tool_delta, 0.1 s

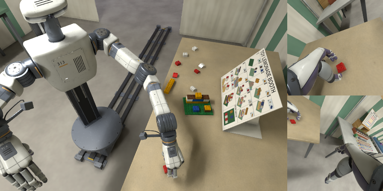R -370 565 189, 0 100 0, 64 0 -77, 96, tips 15 -12 123, 21 106 124, 4 106 125, -13 107 122, -28 104 102. L 82 789 257, 1 100 -1, -24 1 97, 52, tips 15 -13 124, 23 -80 126, 7 -81 126, -10 -40 66, -21 -40 59. Base. Camera 838, -3 76 65, 100 3 0

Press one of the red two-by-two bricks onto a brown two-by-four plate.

R500500500 L501500522499501500490t500495500i500505500m499505500r500499499l500500500 B500500500
